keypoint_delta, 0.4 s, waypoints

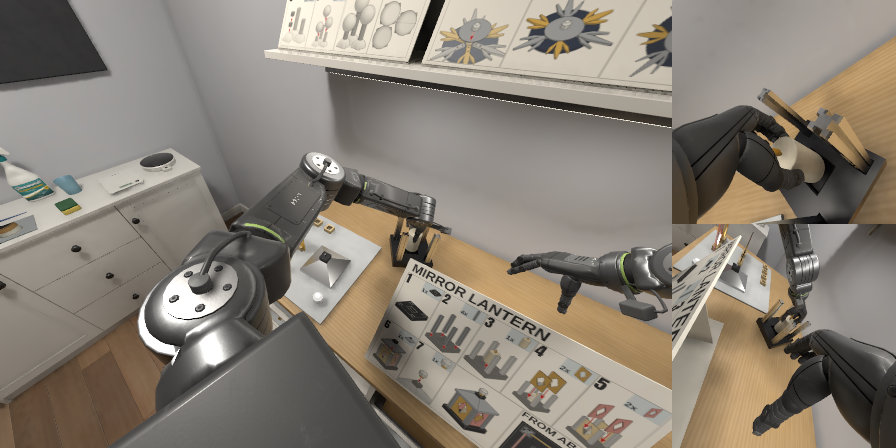R 411 415 242, 0 100 0, -45 0 89, 81, tips 13 -10 103, 18 89 104, 3 90 105, -11 90 102, -24 88 86. L 273 556 527, 0 100 0, -43 0 -90, 39, tips 13 -14 104, 18 -64 105, 4 -65 105, -11 -59 102, -23 -60 92. Base. Head 52 44. Camera 657, 0 69 72, 100 0 0

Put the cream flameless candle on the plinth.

R500500500t500500500 L499505497506500514493500487t501485497i499508499m500507498r500500500l500499500
